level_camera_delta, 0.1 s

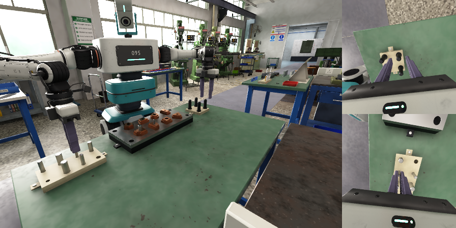R -344 306 480, 0 100 0, 73 0 -68, 7. L 216 264 986, 0 100 0, 73 0 -68, 48. Base. Camera 1184, -1 36 93, 100 2 0

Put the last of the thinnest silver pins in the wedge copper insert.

R504470505500500500493 L500500500
